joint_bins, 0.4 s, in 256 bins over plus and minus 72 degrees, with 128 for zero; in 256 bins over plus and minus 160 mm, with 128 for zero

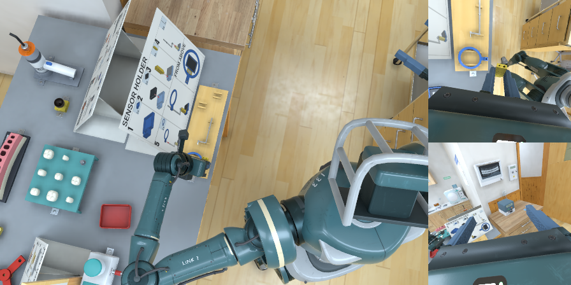R joints 41 63 27 141 -95 77 30, 353 -261 523, 89 45 -7, 46 -89 0, 110. L joints 90 96 -99 127 -71 67 -13, 314 302 148, 6 -47 -88, -63 -70 33, 19. Torso joints 444. Base. Camera 20 356 1385, 27 -8 -96, -32 -95 -1

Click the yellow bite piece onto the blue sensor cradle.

127 127 128 128 128 128 128 255 138 137 117 114 143 144 67 0 129 128 128 128
